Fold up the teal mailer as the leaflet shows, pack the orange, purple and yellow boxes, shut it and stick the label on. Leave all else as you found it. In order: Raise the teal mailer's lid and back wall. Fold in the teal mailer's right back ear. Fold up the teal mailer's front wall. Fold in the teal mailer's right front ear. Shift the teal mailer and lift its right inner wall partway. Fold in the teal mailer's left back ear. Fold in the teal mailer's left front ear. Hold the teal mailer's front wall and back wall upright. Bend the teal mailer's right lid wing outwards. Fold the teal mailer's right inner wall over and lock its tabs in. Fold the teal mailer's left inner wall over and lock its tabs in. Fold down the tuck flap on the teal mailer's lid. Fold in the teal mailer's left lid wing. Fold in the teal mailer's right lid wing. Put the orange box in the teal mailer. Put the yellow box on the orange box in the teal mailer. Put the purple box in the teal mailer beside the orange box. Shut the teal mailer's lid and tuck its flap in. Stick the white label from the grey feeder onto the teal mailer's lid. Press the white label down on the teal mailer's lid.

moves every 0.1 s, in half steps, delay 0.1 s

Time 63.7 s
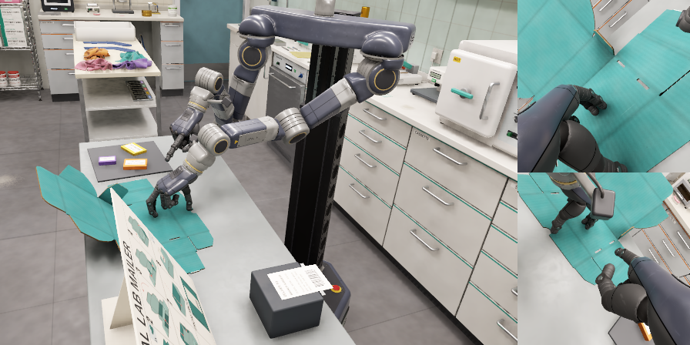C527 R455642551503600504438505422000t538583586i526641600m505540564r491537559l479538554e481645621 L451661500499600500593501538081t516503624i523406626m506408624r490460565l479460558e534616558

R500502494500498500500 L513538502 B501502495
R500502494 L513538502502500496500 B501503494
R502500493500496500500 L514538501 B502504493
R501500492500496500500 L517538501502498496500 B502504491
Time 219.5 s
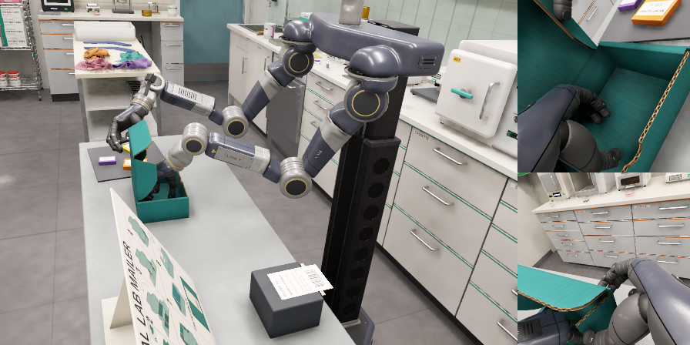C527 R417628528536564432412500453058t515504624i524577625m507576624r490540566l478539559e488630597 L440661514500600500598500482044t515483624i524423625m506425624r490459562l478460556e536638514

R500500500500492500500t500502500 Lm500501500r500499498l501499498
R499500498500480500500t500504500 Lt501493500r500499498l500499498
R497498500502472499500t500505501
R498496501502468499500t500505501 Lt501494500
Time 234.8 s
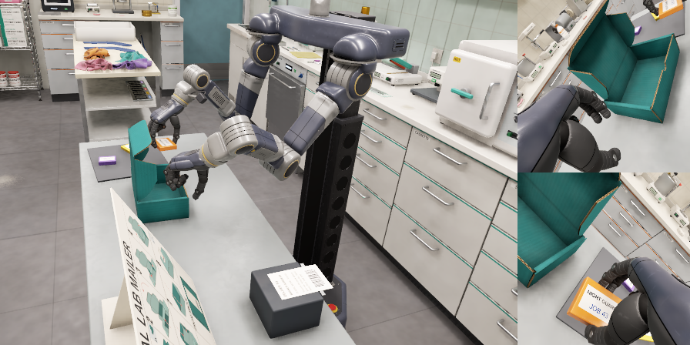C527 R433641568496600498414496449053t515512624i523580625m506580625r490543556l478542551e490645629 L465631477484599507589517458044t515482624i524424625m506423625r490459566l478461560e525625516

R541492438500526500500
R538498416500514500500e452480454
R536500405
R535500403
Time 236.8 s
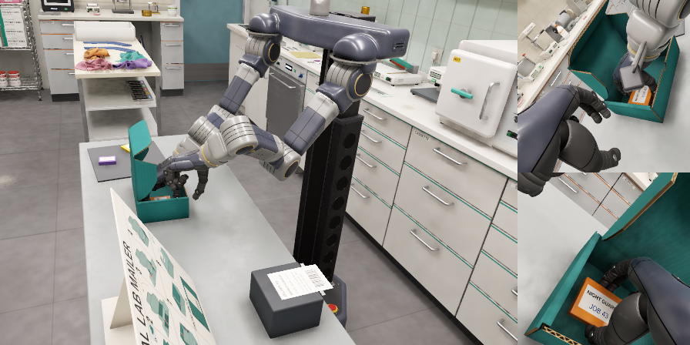C527 R443661507495600498406495467053t515512624i523580625m506580625r490543556l478542551e476629594 L466631477484598507589517458044t515482624i524424625m506423625r490459566l478461560e525625516

hold
R498500504
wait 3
Rt500508500i500496500m500496499
Rt499500500i500500501m500499500
Rt500498500i500501500m500502500
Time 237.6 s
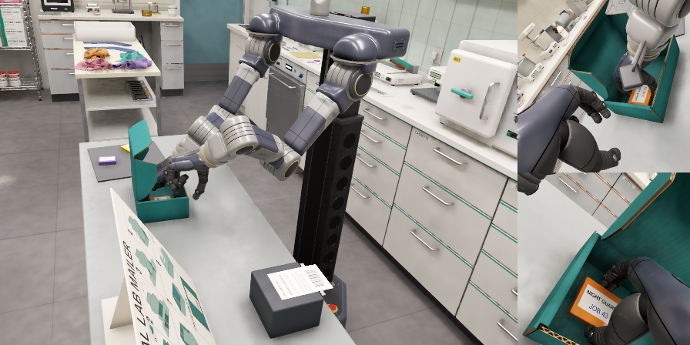C527 R443661507495600498406495467054t516511624i524580625m506580625r490543556l478542551e476629594 L466631477484598507589517458044t515482624i524424625m506423625r490459566l478461560e525625516

Rt500497500i500503500m500503500
Rt500497500i500504499m500504500
Rt500495500i500505500m500505500r500499502l500499501
Rt499495500r500497503l501497503
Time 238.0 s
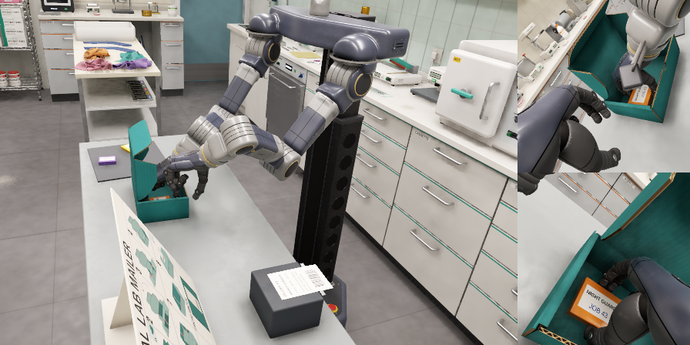C527 R442661507495600498406495467059t516509624i524584625m506584626r490543556l478542551e476629594 L466631477484598507589517458044t515482624i524424625m506423625r490459566l478461560e525625516

Rt499495500r500498506l501498505
Rr500499504
Rt499497500l500500502
Rr500500502l500500502
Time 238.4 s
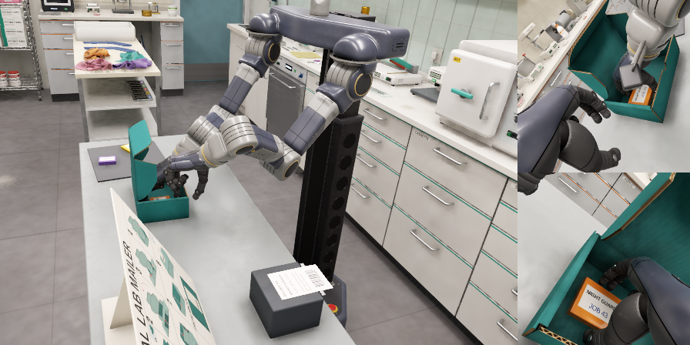C527 R442661507495600498406495467066t515505624i524587626m506587625r490541562l478539556e476629594 L466631477484598507589517458044t515482624i524424625m506423625r490459566l478461560e525625516

hold
Rr500500502
Rr500500502l500500502
Rt499499500r500500502
R501482504t499492500i500507500m500507500r500500502
R503448503t499491500l501500501
R504422507t500496500m500505500
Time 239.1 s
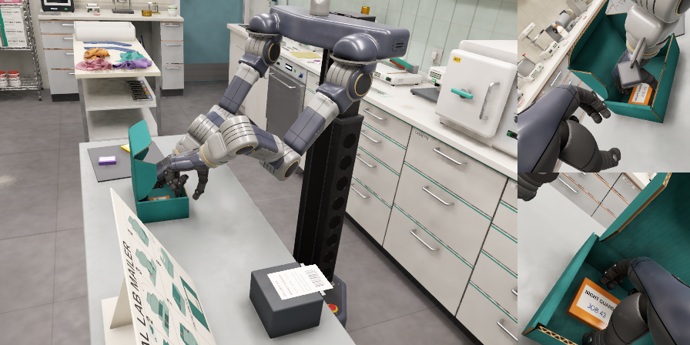C527 R443658507495600498406495467075t514501625i524591626m507591626r490540565l478539559e476629594 L466631477484598507589517458044t515482624i524424625m506423625r490459566l478461560e525625516

R510420518t501501500
R519434540
R532458567
R534478587
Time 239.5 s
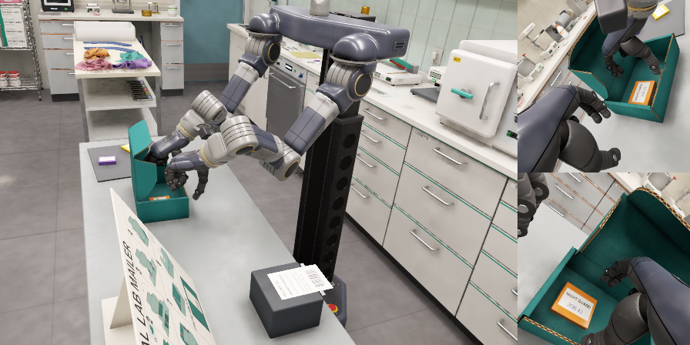C527 R446642513495600498406495467079t515500625i524594626m507593626r490541566l479539559e474627593 L466631477484598507589517458044t515482624i524424625m506423625r490459566l478461560e525625516

R523486599e508536557
R506492601
R483496600
R472498599
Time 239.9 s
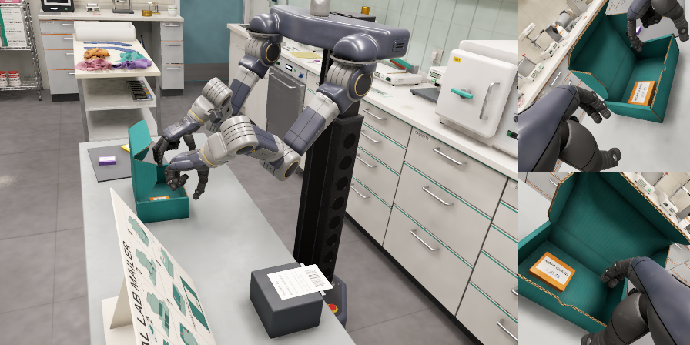C527 R449640534495600497406494467079t515500625i524594626m507593626r490541566l479539559e476636605 L466631477484598507589517458044t515482624i524424625m506423625r490459566l478461560e525625516

R469498599
R469498599
R469498599
R464498595503498500500
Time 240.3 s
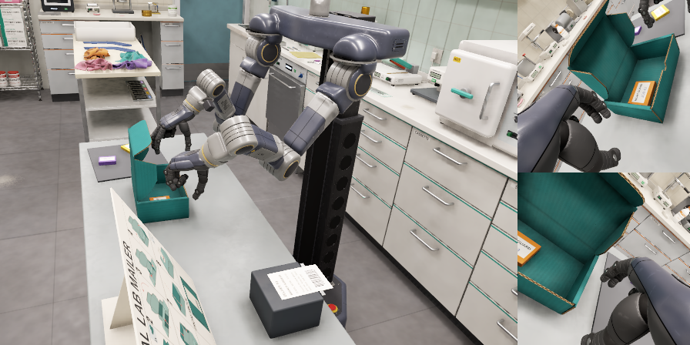C527 R442639555495600497406495467079t515500625i524594626m507593626r490541566l479539559e482642619 L465631477484598507589517458044t515482624i524424625m506423625r490459566l478461560e525625516

R456496589503492500500
R446494584502486499500
R437492577502482499500
R427492569502476499500e471492525
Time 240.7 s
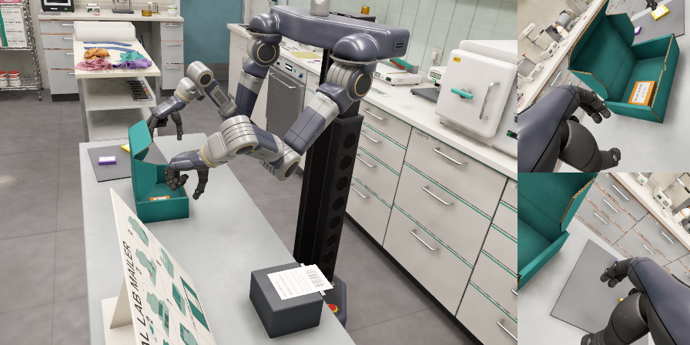C527 R431638575496600498409496459079t515500625i524594626m507593626r490541566l479539559e489645628 L466631477484598507589517458044t515482624i524424625m506423625r490459566l478461560e525625516

R421490561502472499500
R418488558502470499500
R418488558503468497500
R418488558503468497500
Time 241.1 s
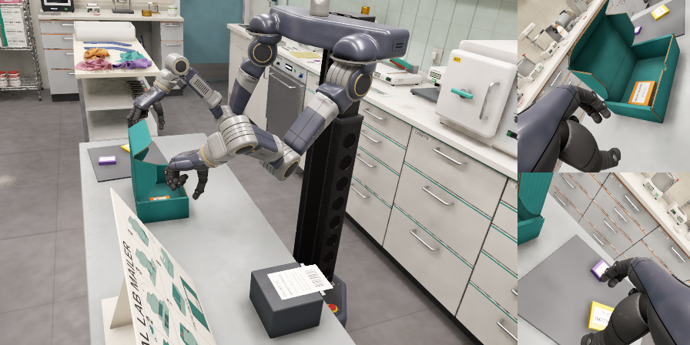C527 R413636588498600499420498440079t515500625i524594626m507593626r490541566l479539559e480642633 L465631477484598507589517458044t515482624i524424625m506423625r490459566l478461560e525625516

R418488555502468499500
R438490541500474500500
R473494521
hold
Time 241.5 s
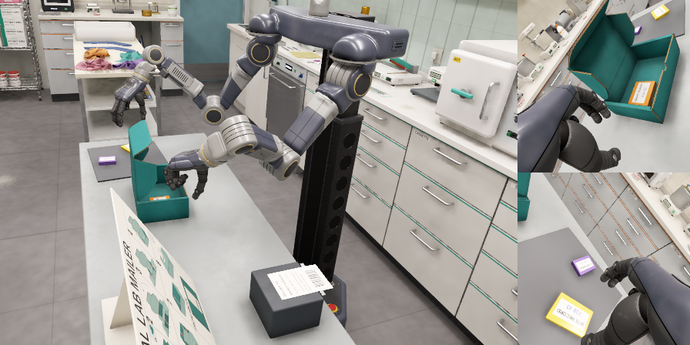C527 R397635598500600500434500425079t515500625i524594626m507593626r490541566l479539559e467634638 L465631477484599507589517458044t515482624i524424625m506423625r490459566l478461560e525625516

R504498499
hold
R503518497t500501500
R505550496500502500500t500506500i500498500m500497499r500500499l500500499
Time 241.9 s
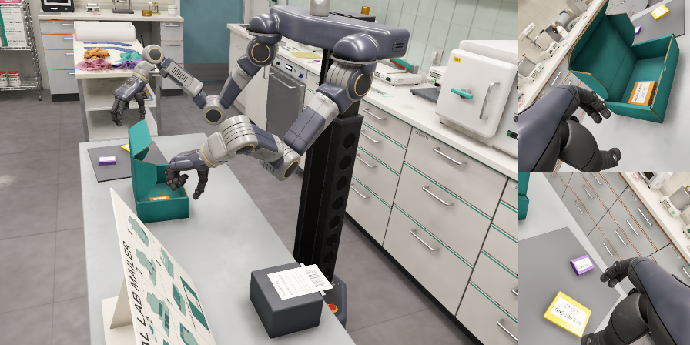C527 R397635598500600500434500425079t515500625i524594626m507593626r490541566l479539559e467634638 L465631477484599507589517458044t515482624i524424625m506423625r490459566l478461560e525625516

R505570496500504500500t500503500m500497500r499500500l500500501
R505576496500504500500t500503500m500498500l500501500
R505568496500504500500t500508500i500495500m500495500r500500498l500500499 L503498500
R504554499t500501500i500500499m500499500r501500500l500500499
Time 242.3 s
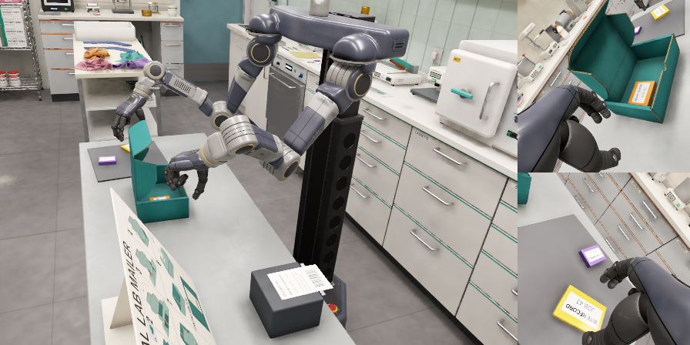C527 R398650597501600500432500427072t515504625i524592626m506591625r490541566l479539560e475639637 L465631477484599507589517458044t515482624i524424625m506423625r490459566l478461560e525625516

R503542500t500498500i500499500r500500501l500500501
R503536500l500500501
R503524500
R501508502
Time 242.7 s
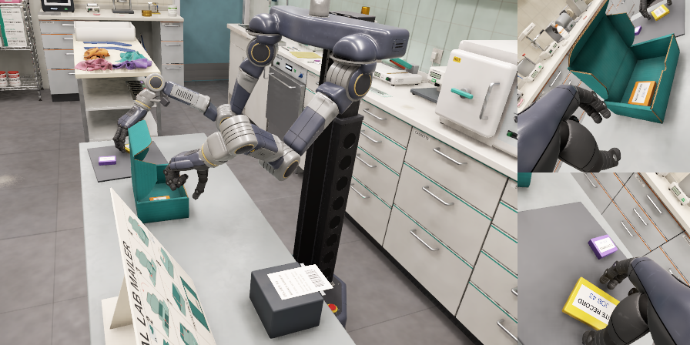C527 R398660597501600500431500427071t515504625i524590626m506590625r490541566l478539560e480642636 L465631477484599507589517458044t515482624i524424625m506423625r490459566l478461560e525625516

hold
hold
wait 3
R503498497
hold
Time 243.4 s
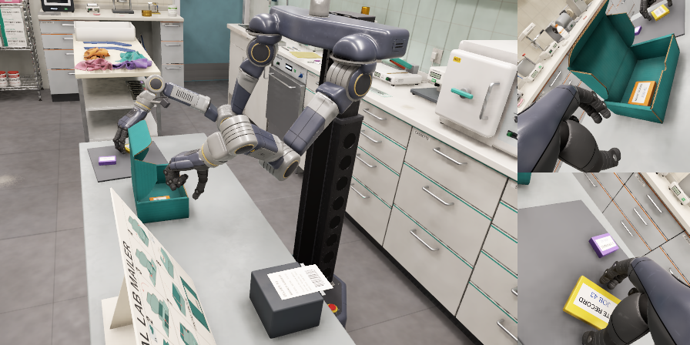C527 R398660597500600500431500427071t515504625i524590626m506590625r490541566l478539560e481642636 L465631477484599507589517458044t515482624i524424625m506423625r490459566l478461560e525625516

hold
R503498500
hold
Rt500503500i500497500m500496500
Rt500504500i500496500m500495500
Rt500504500i500496500m500495500
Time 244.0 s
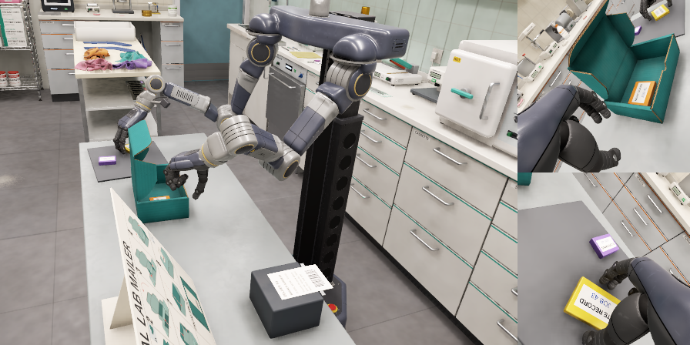C527 R398660597500600500431500427068t515505625i524588626m506588625r490541566l478539560e481642636 L465631477484599507589517458044t515482624i524424625m506423625r490459566l478461560e525625516

Rt500504500i500496500m500495500
Rt500504500i500496500m500495500
Rt500504500i500496500m500495500
Rt500504500i500496500m500495500
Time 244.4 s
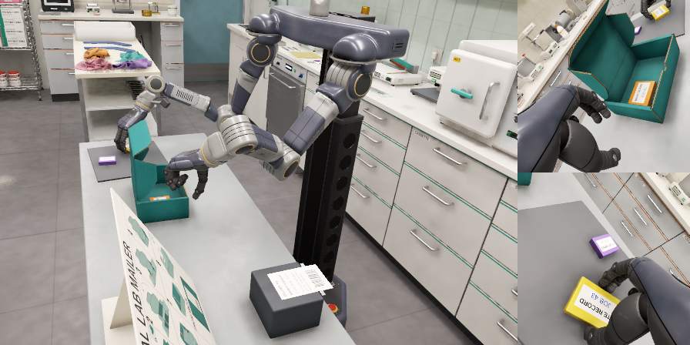C527 R398660597500600500431500427057t515510625i524583626m506581625r490541566l478539560e481642636 L465631477484599507589517458044t515482624i524424625m506423625r490459566l478461560e525625516

Rt500504500i500495500m500495500
Rt500499500i500495500m500499500
Ri500495500m500501500
Rt500502500i500499500m500498500
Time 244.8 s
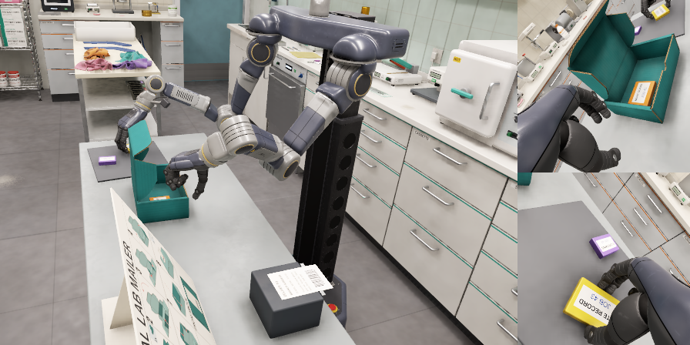C527 R398660597500600500431500427053t515510625i524578626m506579626r490541566l478539560e481642636 L465631477484599507589517458044t515482624i524424625m506423625r490459566l478461560e525625516

Rt500510499i500498499m500495499r500500498l501500499
Rt501516498i500496499m500493498r500500497l501500497
Rt501516498i499494499m500493498
Rt501516498i499492499m500491498r500500497l501500497
Rr500500497
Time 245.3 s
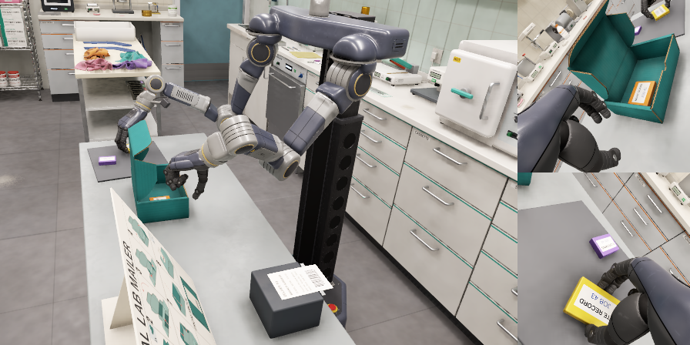C527 R398660597500600500431500427050t516513624i524578625m507578625r490540563l479539557e481642636 L465631477484599507589517458044t515482624i524424625m506423625r490459566l478461560e525625516

Rl501500498
Rr500500497l500500498
hold
R503492500r500501497l500500498
R504466499
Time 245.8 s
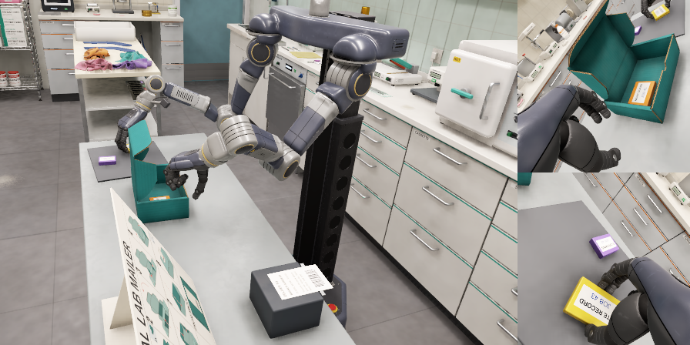C527 R398660597500600500431500427050t516513624i523578625m507578625r490540559l479539554e481642636 L465631477484599507589517458044t515482624i524424625m506423625r490459566l478461560e525625516

R510440494501504502500
R534438478500512503500t500515498r500501498l500501499
R562452462498520501500
R580466451498526501500
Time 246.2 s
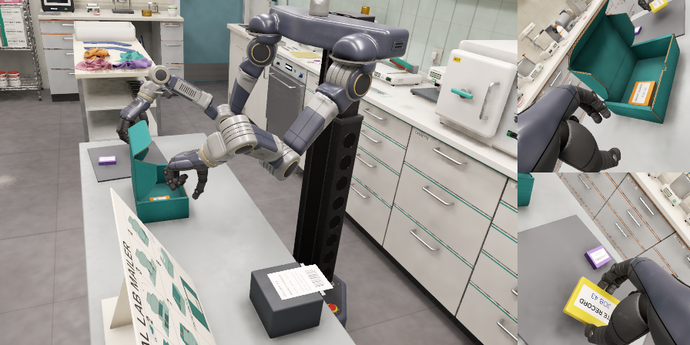C527 R403649594499600499427499432050t516513624i523578625m507578625r490541557l479540552e479642635 L465631477484599507589517458044t515482624i524424625m506423625r490459566l478461560e525625516

R584472448498530501500r500501499l500501499
R585476445498530501500
R583478443498530504500
R579480439498528504500e514502488
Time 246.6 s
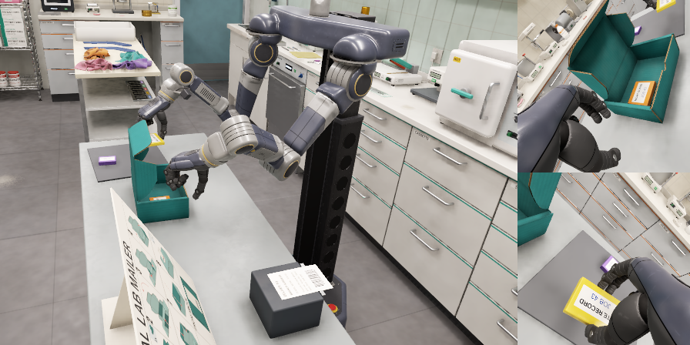C527 R421643582497600499414497450050t515512624i523578625m507578625r490542556l478541551e488645631 L466631477484599507589517458044t515482624i524424625m506423625r490459566l478461560e525625516

R575482434498524501500
R565486425499518498500
R555492417499512498500
R546496410
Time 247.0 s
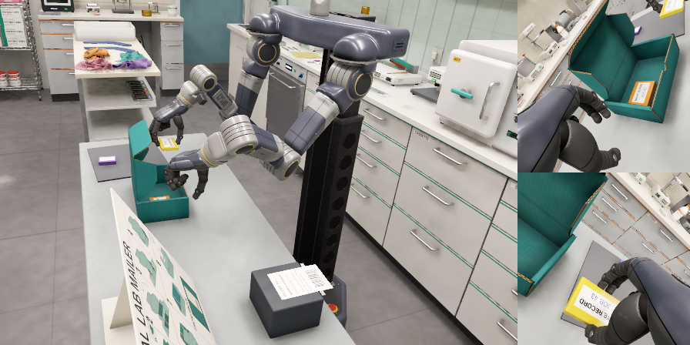C527 R436640566495600498407495465050t515512624i523577625m507578625r490542556l478541551e489645627 L466631477484599507589517458044t515482624i524424625m506423625r490459566l478461560e525625516

R537498406
R535498406500500500500
R535500406
R533500404
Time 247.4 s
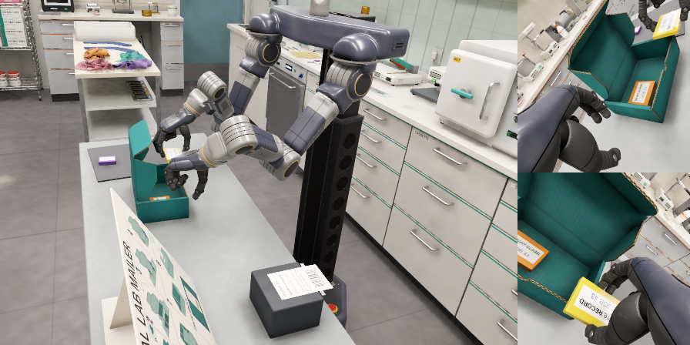C527 R444640548495600499406495466050t515512624i523577625m507578625r490542556l478541551e480641616 L465631477484599507589517458044t515482624i524424625m506423625r490459566l478461560e525625516

R531500404
R518502408e479464439
R499504411
R479506418
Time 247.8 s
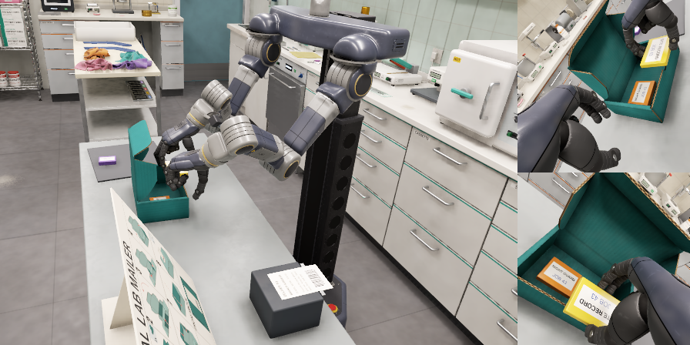C527 R449640524495600499406495466050t515512624i523577625m507578625r490542556l478541551e476633602 L466631477484598507589517458044t515482624i524424625m506423625r490459566l478461560e525625516

R467512425
R470528441
R477544459
R487554482
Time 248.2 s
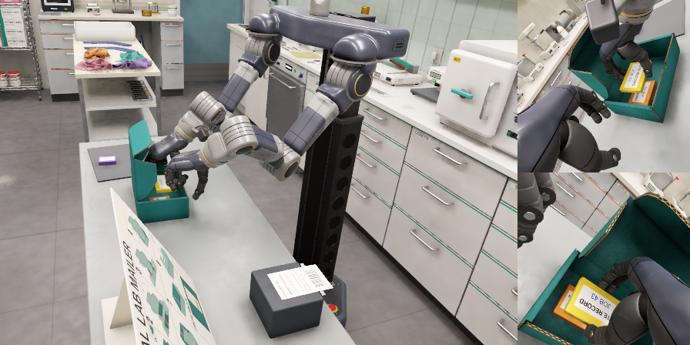C527 R444645508496600499406496466050t515512624i523577625m507578625r490542556l478541551e474626591 L465631477484598507589517458044t515482624i524424625m506423625r490459566l478461560e525625516

R496554498
R500546506
R498530504
R500516503
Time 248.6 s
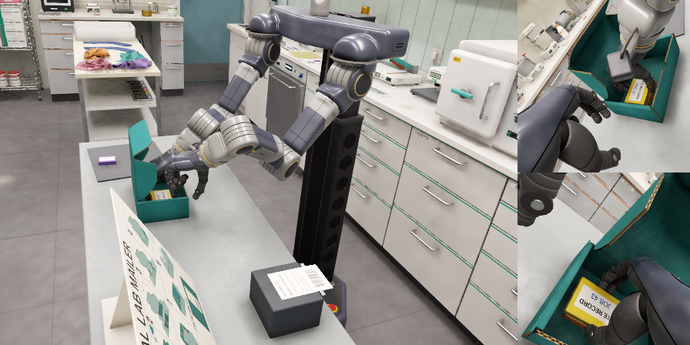C527 R443656506496600499406495466050t515512624i523577625m507578625r490542556l478541551e475628592 L466631477484598507589517458044t515482624i524424625m506423625r490459566l478461560e525625516

hold
hold
Rt501512499i500494500m499493499
Rt500504500i500498500m500498500
Rt500499500i500501500m500501500
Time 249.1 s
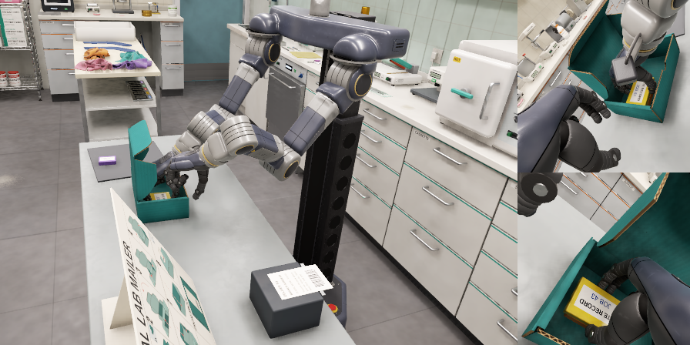C527 R443657506495600498406495466050t515512624i524578625m507578625r490542556l478541551e476628593 L466631477484598507589517458044t515482624i524424625m506423625r490459566l478461560e525625516

Rt500498500i500502500m500502500
Rt500497500i500503500m500503500
Rt500496500i500504500m500504500
Ri500505500m500505500r500500503l500500503
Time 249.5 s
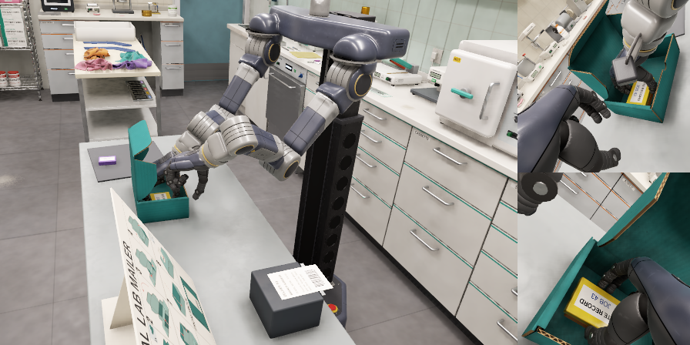C527 R443657506495600499406495466055t515510624i524580625m506580626r490542556l478541551e476628593 L466631477484598507589517458044t515482624i524424625m506423625r490459566l478461560e525625516

Rt500499500i500504500r500499504l500499503
Rr500498507l501498506
Rr500500504
Rr499500504l500500503
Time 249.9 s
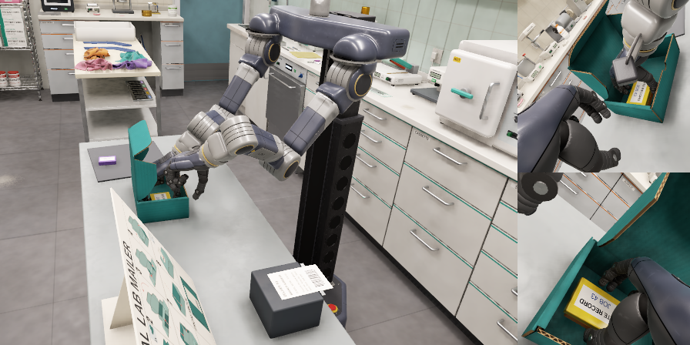C527 R443657506495600498406495466062t515507624i524585625m507585626r490541560l478540555e476628593 L466631477484598507589517458044t515482624i524424625m506423625r490459566l478461560e525625516

Rr500500502l500500502
Rr500500502
Rr500500502
Rr500499501l501500501
Rr500499501
hold
R500500503
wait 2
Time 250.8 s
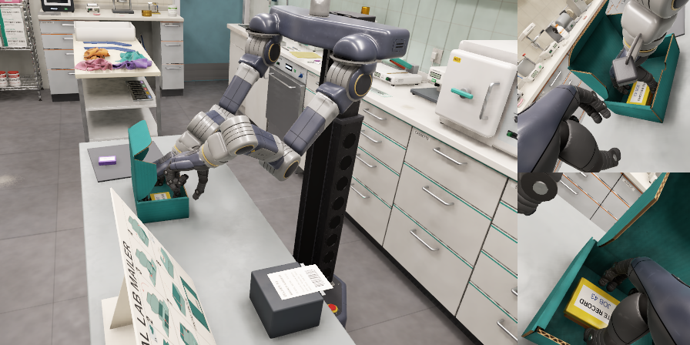C527 R443657506495600498406495466062t515508624i524585625m507585626r490540566l479539559e476629593 L466631477484598507589517458044t515482624i524424625m506423625r490459566l478461560e525625516

R500498503
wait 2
R503462503t500499500i500501500m500502500
R505428509
R516424531i500501500
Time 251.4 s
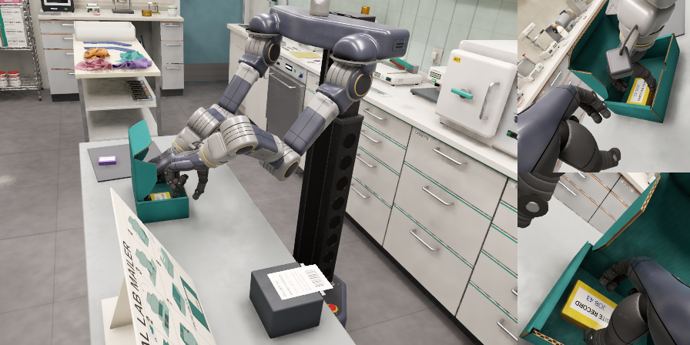C527 R443652507495600498406495466063t515507624i524585625m507586626r490540566l479539559e475628592 L465631477484598507589517458044t515482624i524424625m506423625r490459566l478461560e525625516

R527440556e492508521
R534460579
R532478594
R513490603
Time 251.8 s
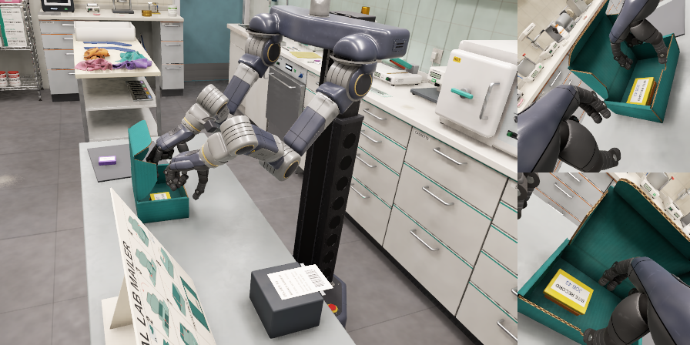C527 R448641520495600498406495466064t515507624i524586625m507587626r490540566l479539559e474630596 L466631477484598507589517458044t515482624i524424625m506423625r490459566l478461560e525625516

R490496604
R475498605
R469498604
R468498603
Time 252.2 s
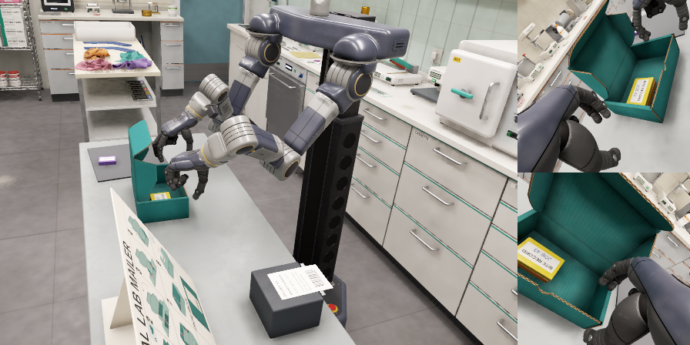C527 R446639542495600498406495466064t515507624i524586625m507587626r490540566l479539559e478638611 L465631477484598507589517458044t515482624i524424625m506423625r490459566l478461560e525625516

R466498601
R460498597501492502500
R452496585501482502500e520512547
R446494563502474499500
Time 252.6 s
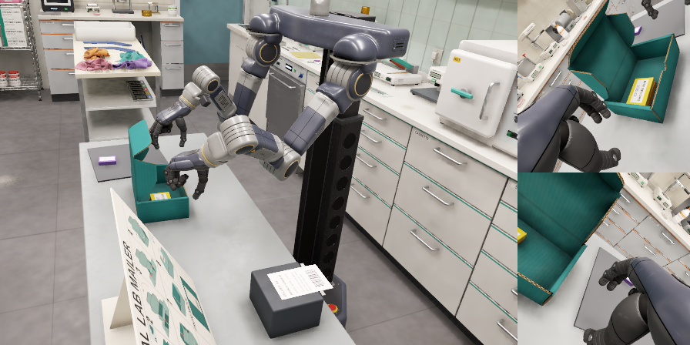C527 R437639564495600498408495462064t515507624i524586625m507587626r490540566l479539559e486644624 L466631477484598507589517458044t515482624i524424625m506423625r490459566l478461560e525625516

R446494542502468499500
R450496522503464500500
R454496511503462500500
R454494505500464500500
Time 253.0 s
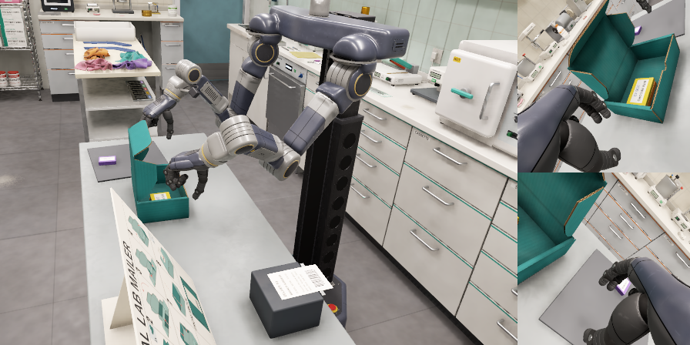C527 R425638571497600498420496440064t515507624i524586625m507587626r490540566l479539559e484643629 L465631477484598507589517458044t515482624i524424625m506423625r490459566l478461560e525625516

R456494501500464500500
R457496500500464500500
R457494500500464500500
R457494500501464502500
